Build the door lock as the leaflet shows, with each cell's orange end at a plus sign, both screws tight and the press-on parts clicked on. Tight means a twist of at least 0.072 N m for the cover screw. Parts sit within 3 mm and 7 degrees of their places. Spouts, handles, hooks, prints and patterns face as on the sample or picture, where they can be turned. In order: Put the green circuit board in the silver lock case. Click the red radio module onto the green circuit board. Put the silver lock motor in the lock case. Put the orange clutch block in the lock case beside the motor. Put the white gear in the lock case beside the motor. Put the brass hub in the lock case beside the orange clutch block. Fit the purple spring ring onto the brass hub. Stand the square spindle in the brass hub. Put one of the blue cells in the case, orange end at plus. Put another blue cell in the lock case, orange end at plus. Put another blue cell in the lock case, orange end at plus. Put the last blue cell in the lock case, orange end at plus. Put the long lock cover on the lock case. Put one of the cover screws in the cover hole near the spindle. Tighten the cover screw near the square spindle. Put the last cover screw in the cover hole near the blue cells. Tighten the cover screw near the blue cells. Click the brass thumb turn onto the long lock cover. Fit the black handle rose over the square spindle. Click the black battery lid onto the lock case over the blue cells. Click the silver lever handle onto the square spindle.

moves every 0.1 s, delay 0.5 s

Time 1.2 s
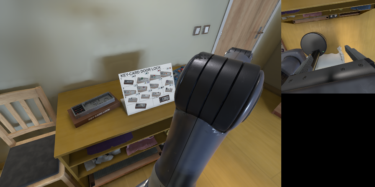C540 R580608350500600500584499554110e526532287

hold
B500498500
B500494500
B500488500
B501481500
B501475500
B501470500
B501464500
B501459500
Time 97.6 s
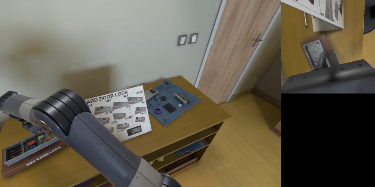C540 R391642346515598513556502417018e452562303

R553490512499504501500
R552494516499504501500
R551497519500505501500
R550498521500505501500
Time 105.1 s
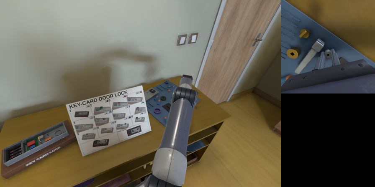C540 R576682428500600500497500400021e545598354

R499476499
R496469497
R486463489500498500500
R476460482500496500500
R470462477500496500500
R467466474500496500500
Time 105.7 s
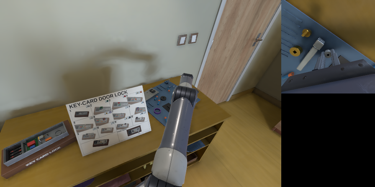C540 R576678428500600500497500400021e545596354

R464468472500496500500
R464469472499496500500
R464471473499495500500
R464471473499495501500
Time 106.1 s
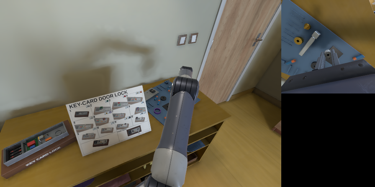C540 R566661422500600500501500400021e539575346

R464471473500495501500
R463471473500495500500
R462474473499494500500
R460476473499494500500
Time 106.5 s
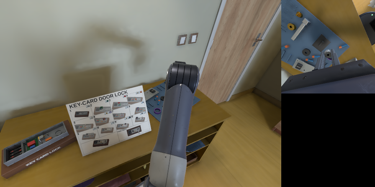C540 R551648411500600500508500400021e530557335

R458481474500494501500
R456484474500494501500
R455488475499495500500
R454492477499495500500
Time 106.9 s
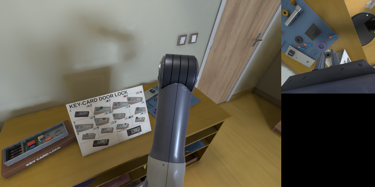C540 R534635400500600500517500401021e521545322

R452496477500494501500
R453498478500494501500
R453499478500494501500
R452500479500494501500
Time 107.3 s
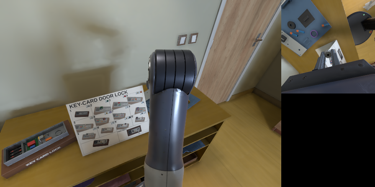C540 R517629390500600500524500403021e515540313

R452499478500495500500
R452499478500495500500
R452500478500495501500
R452500479499495501500
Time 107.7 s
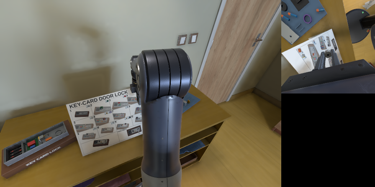C540 R496627381500600500533500405021e509536304

R452499479499495501500
R452499479500495501500
R453500479500496500500
R453500479500497500500
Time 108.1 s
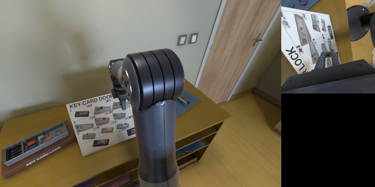C540 R472627370500600500541500409021e502535299

R458500481500497501500
R467499485500497501500
R482499491
hold
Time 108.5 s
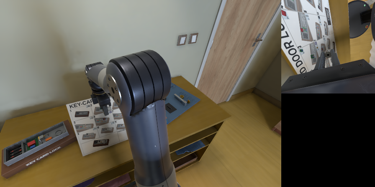C540 R453627363500600500547500412021e497536298

R501500500
hold
hold
hold
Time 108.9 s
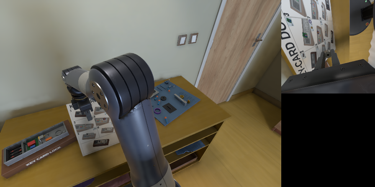C540 R435627355500600500551500414021e490537298

R502499500
R503500501
hold
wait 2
B501503500
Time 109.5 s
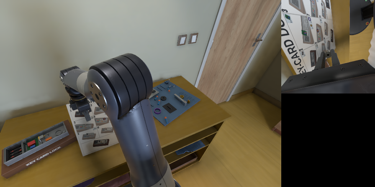C540 R435627355499600500551500414021e490537298

B502513500
B505528500
B508542500
B509551500
B509553500
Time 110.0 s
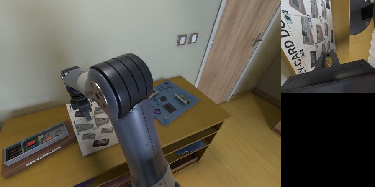C540 R436627356499600500551500414021e489537298

R500499499 B509551500
B508543500
B505530500
B502514500
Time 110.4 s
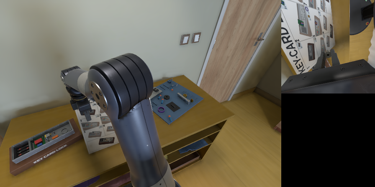C540 R436627356499600500551500414021e487537297

hold
hold
hold
hold
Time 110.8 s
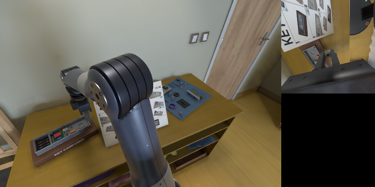C540 R436627356500600500551500414021e489537298

hold
hold
R495504503
R488509507500499500500
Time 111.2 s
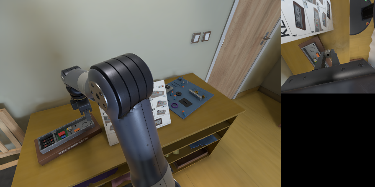C540 R436627356499600500551500414021e489537298

R479516511500497500500
R473520515500496500500
R468524518500496501500
R465526519500495501500
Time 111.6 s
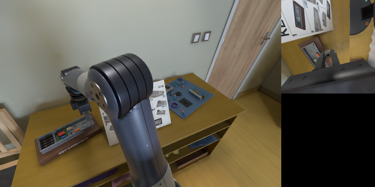C540 R436627356500600500551500414021e490537298

R464527519501495501500
R464528520501495501500
R465529519500495501500
R468530517500495501500
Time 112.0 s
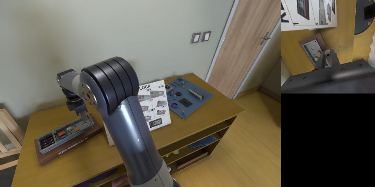C540 R427634360500600499554499416021e482543305

R475529514501496500500
R483527510501497500500
R492521505
R498515501
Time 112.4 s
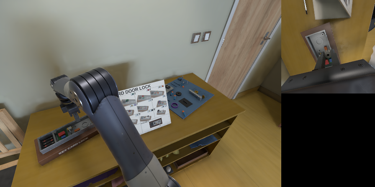C540 R409648370500600499561500420021e465559318

R501507499500500501500
hold
hold
hold
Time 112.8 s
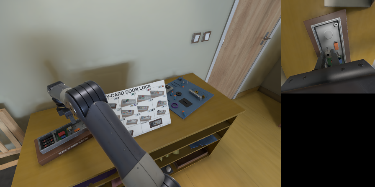C540 R399661376500600499565500424021e457571323

hold
R502501500
R503503501
R502503500
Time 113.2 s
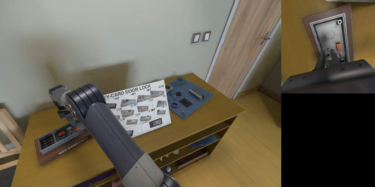C540 R399664376499600500565500424021e457572323

R501503500
R501504500
R502504500
R502503499
R501503499
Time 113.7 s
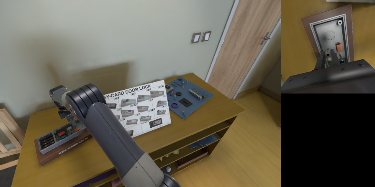C540 R399665376499600499565500424021e457572323

R501503500
R501503500
hold
hold
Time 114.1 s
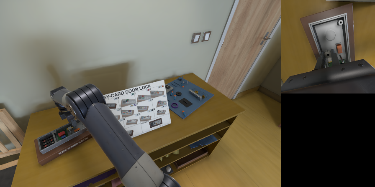C540 R400667376499600499565500424021e457573324

hold
R501501500
R501503500
R501504500
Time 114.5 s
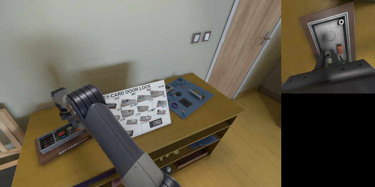C540 R400668376499600499565500424021e456574324

R501503500
R501504500
R501504499
R502504499
R501503500
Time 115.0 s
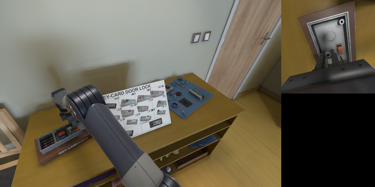C540 R399669376499600499565500424021e456574324

R501502500
hold
hold
R501500500500500500510
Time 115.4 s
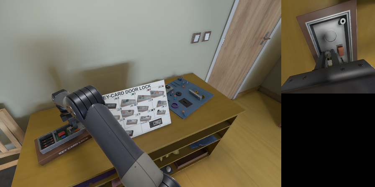C540 R399671376499600499565500424021e456575325

R501500500500500500504
hold
R500500501
hold
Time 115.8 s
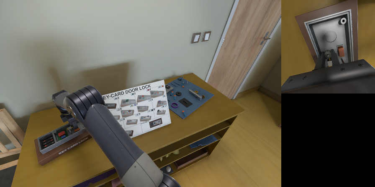C540 R399672376499600500565500424021e456575325

hold
R501495500
R501488500
R501476500
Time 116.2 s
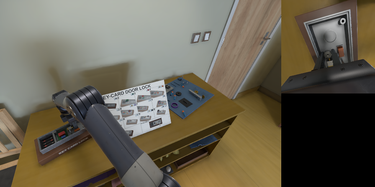C540 R400672376499600500565500424024e456575325

R504468499
R513461493500499500500
R524459487500498500500
R531461483500498500500
R535465481500498500500
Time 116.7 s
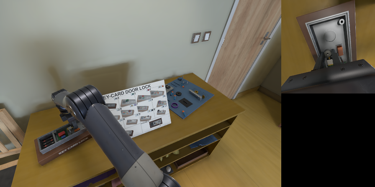C540 R400669376500600499565500424025e456574324

R537467479500498500500
R538468479500497500500
R538468479
R537469479500498499500
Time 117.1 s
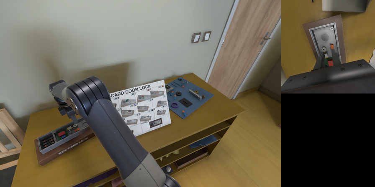C540 R408651371499600500567500425025e465559317

R533473481499498499500
R527478485
R516487492
hold
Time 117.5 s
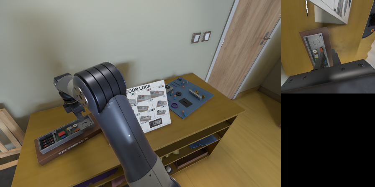C540 R424636362499600500569501428025e480544306

hold
hold
hold
hold
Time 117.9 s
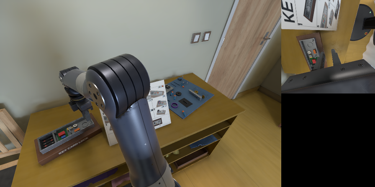C540 R435627356499600500570500429025e488538299

B500497500
B498491500
B496481500
B495470500
R503499500 B493460500
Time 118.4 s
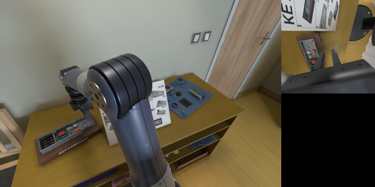C540 R435627355500600499570500429025e489538298

B492453500
B490447500
B489442501
B489438501
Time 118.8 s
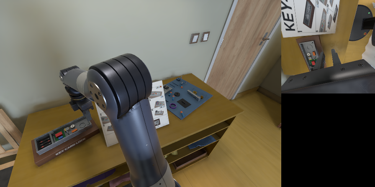C540 R435627356500600499570500429025e490538299

B489435500
B488434500
B488435500
B489438500
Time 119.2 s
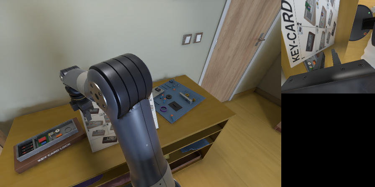C540 R435627355500600499570500429025e489538298

B490441500
B491448500
B492455500
B493463500
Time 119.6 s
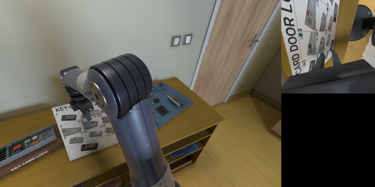C540 R435627355500600499570500429025e489538298

B495472501
B497482501
B498491500
hold
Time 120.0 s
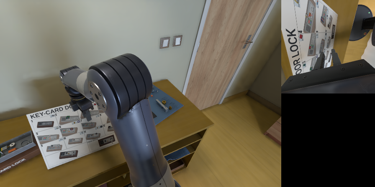C540 R435627355500600499570500429025e489538298

hold
hold
hold
R509499503500500500523
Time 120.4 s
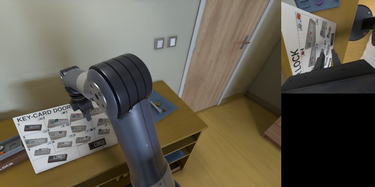C540 R435627355500600499570500429025e489538298

R518499507
R529500512500499500500
R538500516
R544500520500498500500
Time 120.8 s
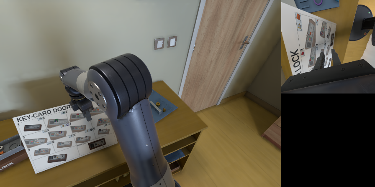C540 R435627355500600499570500429025e489538298

R547500521
R547502523500498500500
R546505525501498500500
R544508526501498500500
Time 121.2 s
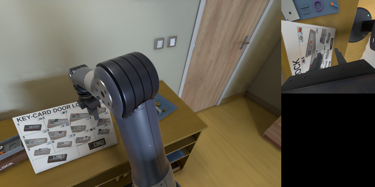C540 R447627360500600499571499430048e494536298

R542511528500498500500
R540514530500497499500
R538516531501497499500
R536519533501498500500
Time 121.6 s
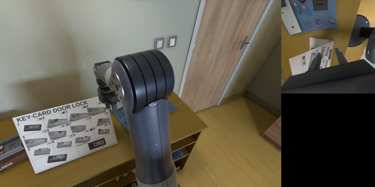C540 R465628369499600499573500432048e499536299

R534520534500498500500
R533521534500497499500
R533521533
R534521534501498500500
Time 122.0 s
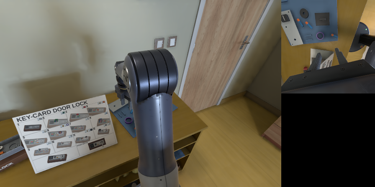C540 R485635383500600499576500435048e504539309

R534521534501497500500
R533521533
R533522534501498500500
R533521533501498500500
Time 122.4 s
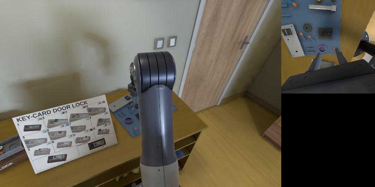C540 R500644398500600499578499438048e508546323

R533521533501498500500
R532523533501498500500
R530525531501498500500
R524526524
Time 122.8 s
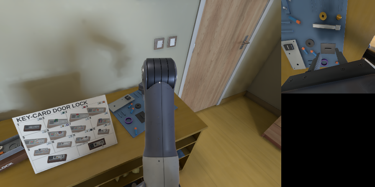C540 R515654412500600499580500440048e514557337

R518526518500499499500
R510521509
R503515503501500500500
R500507500
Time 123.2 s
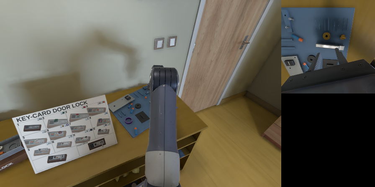C540 R530664427499600500582500443048e521573349

hold
hold
hold
hold
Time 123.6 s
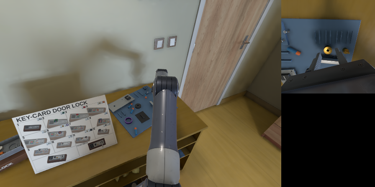C540 R535674432500600500583500444048e524583354

hold
R499499499
R498499498
hold
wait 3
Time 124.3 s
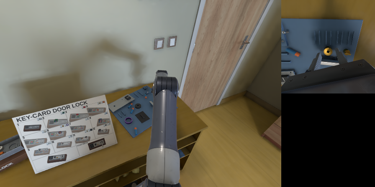C540 R535675432500600500582500443048e524583354

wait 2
R500502498
R500505499
R500507499
R500506499
R500506499
R500506499
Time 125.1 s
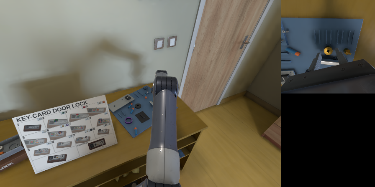C540 R534675431500600500582500443048e524583354

R500506499
R500506499
R500504499
hold
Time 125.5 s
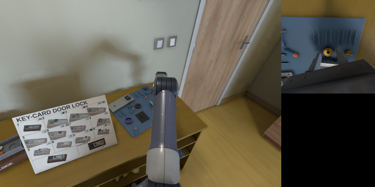C540 R534678431500600500582500443048e524585355

hold
R500498499500500500460
R500498499500500500460
R500499499500500500460
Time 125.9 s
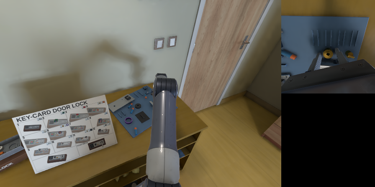C540 R534681431500600500582500443048e524586355

R500499499500500500467
hold
hold
hold
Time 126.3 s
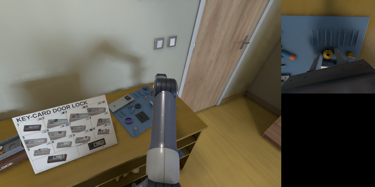C540 R534681431500600500582500443033e524586355

hold
R500494499
R499487499
R499477499
R497470496500499500500
R490466485500498500500
R481466474500498500500
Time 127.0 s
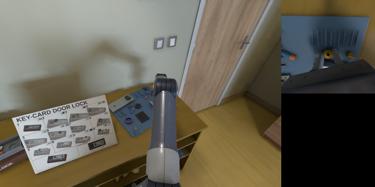C540 R534681431500600500582500443031e524586355

R475470466500497500500
R472475462500497500500
R470478460500497500500
R470480460500497500500
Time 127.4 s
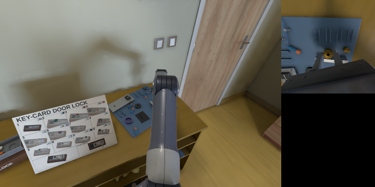C540 R532669429500600500583500445031e522577351

R471481461499496500500
R471481461499496500500
R470481460500496500500
R470481460500496500500
